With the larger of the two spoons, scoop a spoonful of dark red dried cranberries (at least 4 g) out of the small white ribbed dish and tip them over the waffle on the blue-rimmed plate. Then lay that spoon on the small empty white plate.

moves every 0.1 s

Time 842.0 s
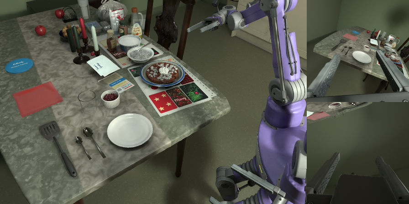C542 R547641529421507438556465425080e613588480 L538636325430512570562461568080e607578363

R500500500500500500497
R498501498501499500500
R495503494503499500493
R490506488506497500500
R485509481510495500497
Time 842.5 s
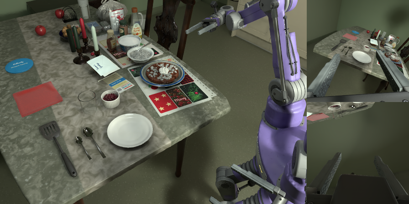C542 R544643525424511436558470425070e612587479 L538636325430512570562461568080e607578363

R479513475513494500500
R476515471516493500496
R474516469517493500500
R474516468517493500497
R474517468517492500500
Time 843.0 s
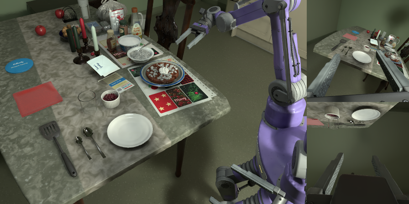C542 R531651508432531433569493428063e610584470 L538636325430512570562461568080e607578363

R474517469517492500497
R474516470517493500500
R474516470517493500496
R474516470517493500500
R474516470517492500497
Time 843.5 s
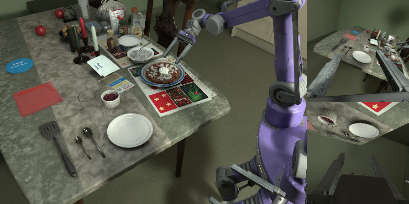C542 R516660492442552437578514440053e609582461 L538636325430512570562461568080e607578363

R474516471517492500500
R474516471517493500497
R474516471517493500500
R474515471517493500496
R473515471517493500500
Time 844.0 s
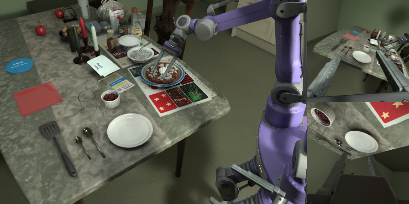C542 R502669476451571449586531459046e609581455 L538636325430512570562461568080e607578363

R473515471517492500497
R474515471517492500500
R474515472517493501496
R473515472517493501500
R473515472517493500497
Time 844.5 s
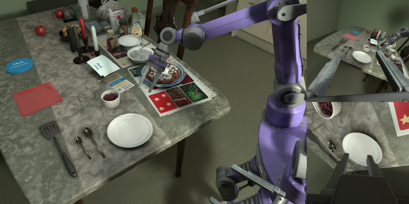C542 R487678460457584468590540484036e604583452 L538636325430512570562461568080e607578363

R473515472517493500500
R473514472517492500497
R473514472517492500500
R472514472517492500496
R472514472517492500500
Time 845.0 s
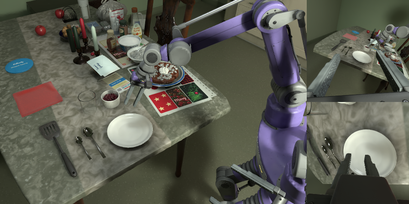C542 R472686444460591490591541511029e593587448 L538636325430512570562461568080e607578363

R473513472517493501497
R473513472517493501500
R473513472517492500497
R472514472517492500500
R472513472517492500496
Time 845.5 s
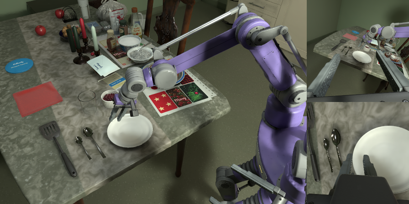C542 R456693429460590514587533537019e578598439 L538636325430512570562461568080e607578363

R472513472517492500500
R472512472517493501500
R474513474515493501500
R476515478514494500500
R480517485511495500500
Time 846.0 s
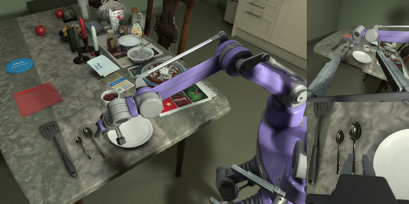C542 R442701415457584534581520555019e565616427 L538636325430512570562461568080e607578363

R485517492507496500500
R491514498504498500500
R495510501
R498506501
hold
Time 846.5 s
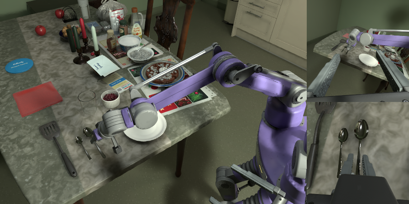C542 R439706414456582537580517558019e560625423 L538636325430512570562461568080e607578363

hold
hold
R500501501
R500504501
R500506500
R500506500
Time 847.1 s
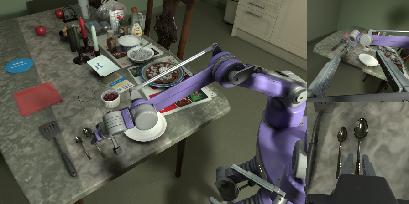C542 R439708415456582537579517558019e560625423 L538636325430512570562461568080e607578363

R500505500
R500505500
R500506500
R500506500
R500505500
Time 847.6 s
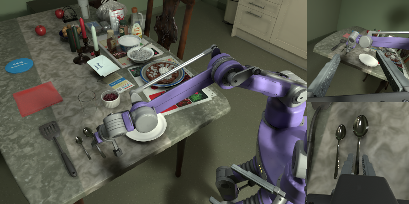C542 R439711415456582537579517558019e559626423 L538636325430512570562461568080e607578363

R500505500
R500505500
R500506500
R500506500
R500500500
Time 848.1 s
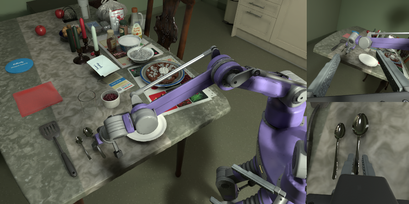C542 R439713415455581537579517558018e559627423 L538636325430512570562461568080e607578363

hold
hold
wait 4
R500500500500500500481
hold
hold
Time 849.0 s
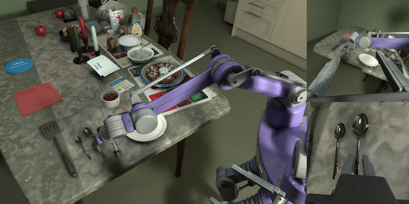C542 R439713415456582537579517558019e559627423 L538636325430512570562461568080e607578363

hold
hold
hold
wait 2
R500494500
R500488500
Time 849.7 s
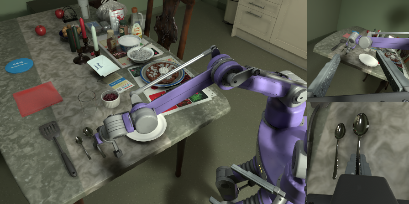C542 R439712415456582537579517558008e559627423 L538636325430512570562461568080e607578363

R501481502499500500500
R503476506498501499500
R507472512495501497500
R510470518492502496500
R513473525489503494500
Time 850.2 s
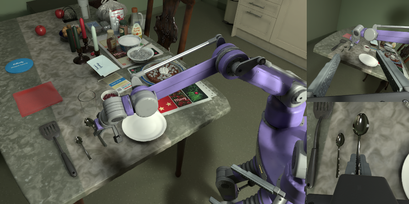C542 R441700418459585533581518556008e563617428 L538636325430512570562461568080e607578363

R515477531488503492500
R516479534487503492500
R516480535486504492500
R516480537486504491500
R515481538486503491500
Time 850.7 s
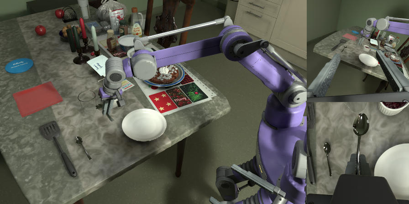C542 R450687438475596511587518545008e568609441 L538636325430512570562461568080e607578363

R514482538486503492500
R513484537486504492500
R510489534487503492500
R506495530488502493500
R503501523490501495500
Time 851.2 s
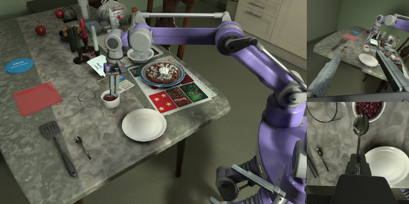C542 R456679457490599486592515536008e566612453 L538636325430512570562461568080e607578363

R500505516493501496500
R499506510496501497500
R498505505498500499500
R499503502499500500500
hold
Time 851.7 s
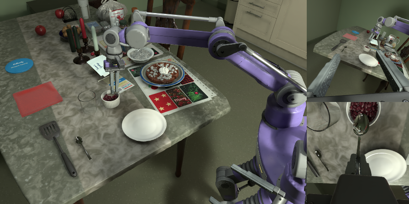C542 R456682462493597479593514534008e562618457 L538636325430512570562461568080e607578363

hold
hold
R500501500
R500503500
R499507501
R499509502
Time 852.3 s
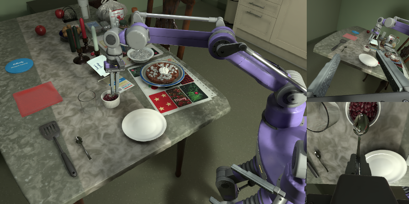C542 R456683462493597479593514534008e562618457 L538636325430512570562461568080e607578363

R499510502
R499510502
R499510503
R498509504
R497509505
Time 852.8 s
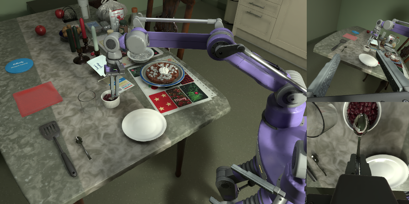C542 R455689464493597479593514534008e561620458 L538636325430512570562461568080e607578363

R497509506
R497509506
R497509506
R497508506501500500500
R497507506502500501500
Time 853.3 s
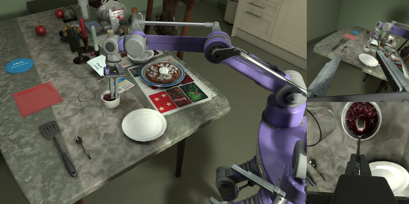C542 R453693467493598479593514534008e559624459 L538636325430512570562461568080e607578363

R497507506505500502500
R498508505507500503500
R499508503509500505500
R500507500511500506500
R501507497513500506500
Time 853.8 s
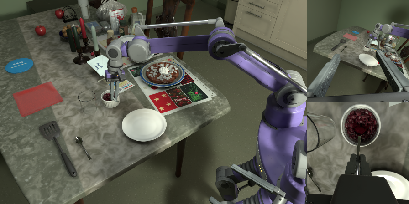C542 R452697469486599493592516536008e562617456 L538636325430512570562461568080e607578363

R502506496513500506500
R503505495513500506500
R503504495513500506500
R502504495513500506500
R502503495513500506500
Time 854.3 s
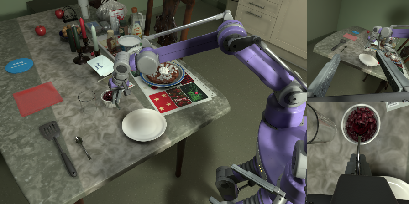C542 R454700466475595517590517540008e568608449 L538636325430512570562461568080e607578363

R502503495512500506500
R502502496512500506500
R502502497513500506500
R502502496513500506500
R501501497512500506500
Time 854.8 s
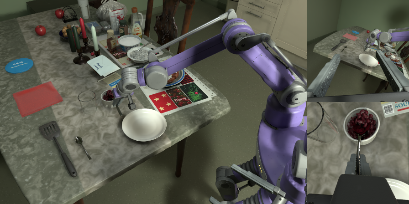C542 R455702464464585538588517545008e571605444 L538636325430512570562461568080e607578363

R501499498512501506500
R501498499512501505500
R500498500511500505500
R499497501509500505500
R499496502508500504500
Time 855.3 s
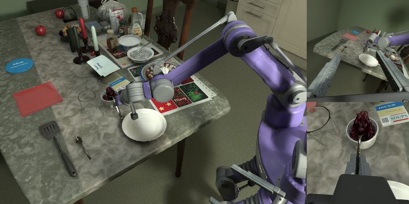C542 R455701464456571555586517548008e570606440 L538636325430512570562461568080e607578363

R500496501507500503500
R500497500505500502500
hold
hold
hold
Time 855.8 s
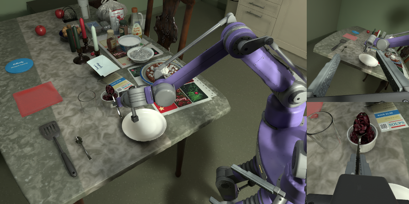C542 R455699464454566560586516549008e570606439 L538636325430512570562461568080e607578363

hold
hold
hold
hold
R502500503
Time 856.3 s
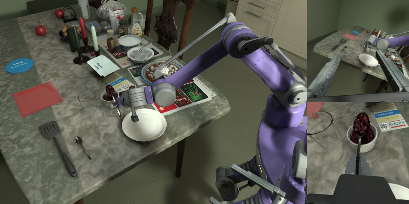C542 R455700464454566560586516549008e570606439 L538636325430512570562461568080e607578363

R505500506500501500500
R510500510
R514499513499502500500
R518499518499502500500
R522499522500503500500
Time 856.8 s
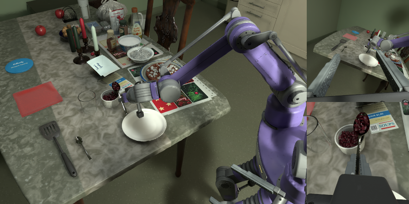C542 R462699472456566560587517546008e573602442 L538636325430512570562461568080e607578363

R525499526500503499500
R527499528499503499500
R528499529499504500500
R529499529499504500500
R529499529499504499500
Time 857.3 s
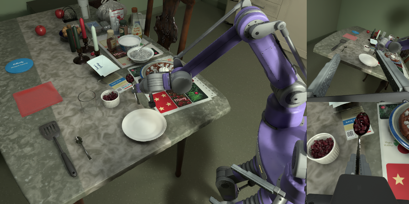C542 R477699487460568562590517540008e580596447 L538636325430512570562461568080e607578363

R529499530499504499500
R528499530500503500500
R528499529500503500500
R528499529499504499500
R528499530499504499500
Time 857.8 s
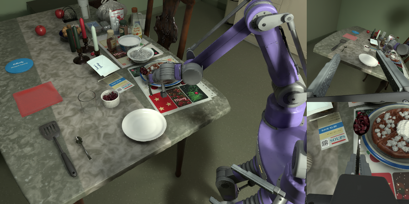C542 R493698503465569563593516534008e588591451 L538636325430512570562461568080e607578363

R528499530500504500500
R529499529500504500500
R529499529499503500500
R528499529499503500500
R526500527500504499500
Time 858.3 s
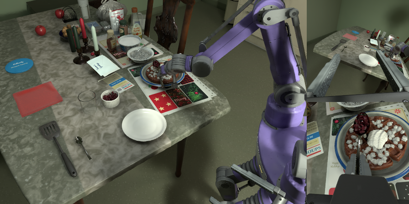C542 R508698519469570564595517528008e595587455 L538636325430512570562461568080e607578363

R523499524500503499500
R519499520500502500500
R515499516500502500500
R511500511
R507500507500501500500
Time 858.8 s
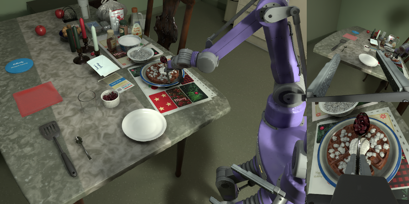C542 R517698528471571565596516524008e598586457 L538636325430512570562461568080e607578363

hold
hold
hold
R501500501500499497500
R503500501500497494500
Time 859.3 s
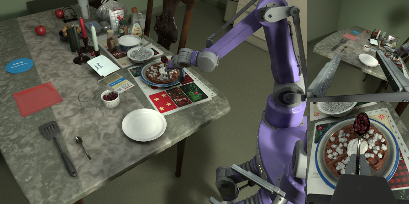C542 R517698529473571565596514525008e598586457 L538636325430512570562461568080e607578363

R505500501501494491500
R507500501502492488500
R507500502503491486500
R507500503503491485500
R507499503502491485500
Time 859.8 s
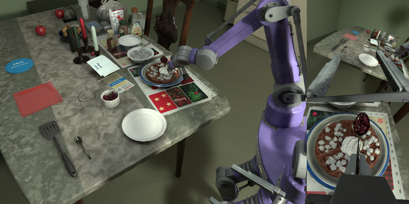C542 R521698530480574564592492538008e599585457 L538636325430512570562461568080e607578363

R508498503502492485500
R507498503503491485500
R506498503503491485500
R506497503503491485500
R506497504503491485500
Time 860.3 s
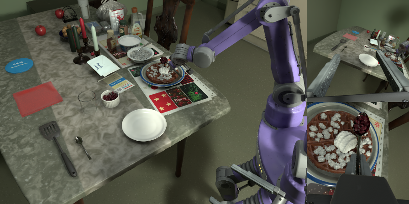C542 R525697532491575565576463553008e599586457 L538636325430512570562461568080e607578363

R505497504502491485500
R505496504502491485500
R505495504503491485500
R504495504503491486500
R503494504503492486500
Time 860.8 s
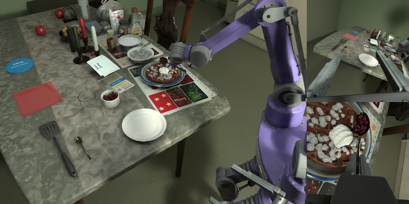C542 R527694534501574568553442562008e597586457 L538636325430512570562461568080e607578363

R503493504502492485500
R503493504502491485500
R502493505503491485500
R502492505503491485500
R501492504503491485500
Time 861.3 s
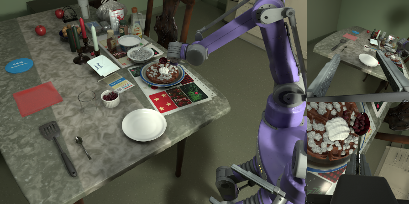C542 R528690536510569572523428566008e596587458 L538636325430512570562461568080e607578363

R501492504503491485500
R500492504502491485500
R499493504502491486500
R498493504503491486500
R498492504503491485500
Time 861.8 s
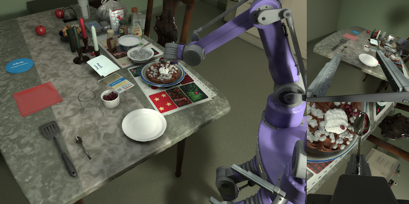C542 R528686539515562577490423563008e594588458 L538636325430512570562461568080e607578363

R498492504502492486500
R499495503502494490500
R499497502502496493500
hold
R500499500500499499500
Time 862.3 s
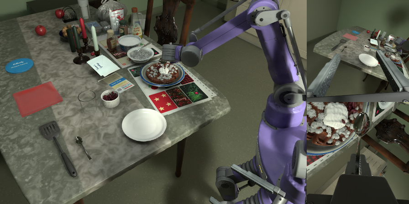C542 R527684540517557580474424560008e592589458 L538636325430512570562461568080e607578363

hold
hold
hold
R498498495498500501500
R497496490496500503500
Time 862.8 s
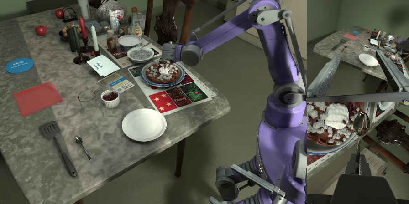C542 R527683538516559579475425562008e593589458 L538636325430512570562461568080e607578363

R495492482494500504500
R492489474492500506500
R490487467489500508500
R488485463487499509500
R487485460486499509500
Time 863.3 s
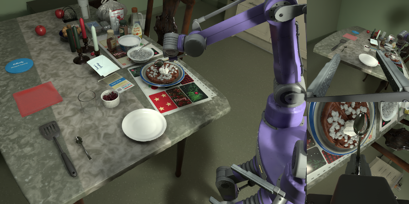C542 R522677522507575566483436575008e603583452 L538636325430512570562461568080e607578363

R488487459486499509500
R487491459486500509500
R486495459486500509500
R486500458485499510500
R486503457485499510500
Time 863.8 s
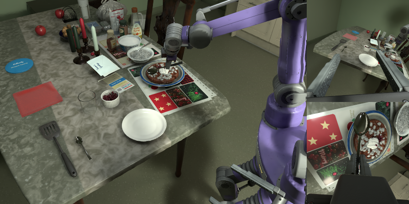C542 R515674499492590544492456589008e612580448 L538636325430512570562461568080e607578363

R486504456485499510500
R486504456485499510500
R486506456485500510500
R485508456485500510500
R485511456485499509500
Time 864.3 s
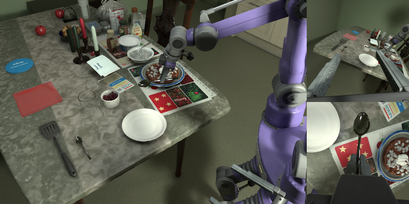C542 R507677475475595518498481598008e617579447 L538636325430512570562461568080e607578363

R485515456486499509500
R485519457486499510500
R485522457486499510500
R486523458486499509500
R486524460487499508500
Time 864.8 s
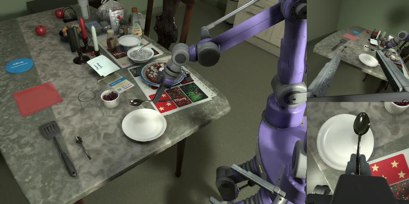C542 R500687453460591495497504600008e613579447 L538636325430512570562461568080e607578363

R488526467489500507500
R491527475491500505500
R495525484495499503500
R498522492498499501500
R500516497499500500500
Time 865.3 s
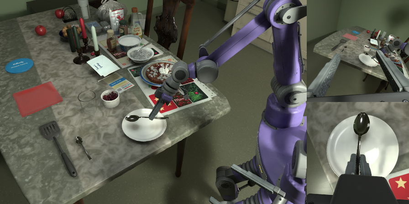C542 R495701441452586483496517598008e602583447 L538636325430512570562461568080e607578363

R500510500
R500505501
hold
hold
hold
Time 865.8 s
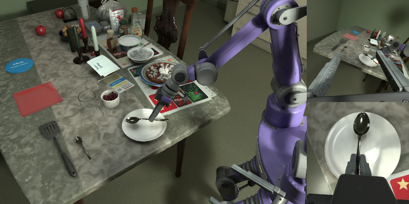C542 R495703441453586483496517598008e600584448 L538636325430512570562461568080e607578363

hold
hold
hold
hold
hold
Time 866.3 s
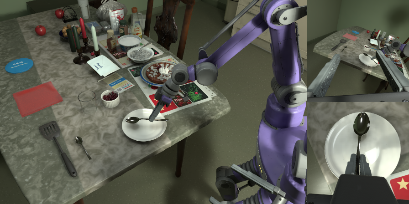C542 R495703441453586483496517598008e600584448 L538636325430512570562461568080e607578363

hold
R500503500
R500507500500500498500
R500511500500500497500
R500512500500500497500
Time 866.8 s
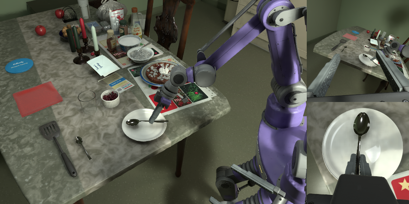C542 R495707441455588483496517598008e597585448 L538636325430512570562461568080e607578363

R500509500
R500505500
R500502500
hold
hold
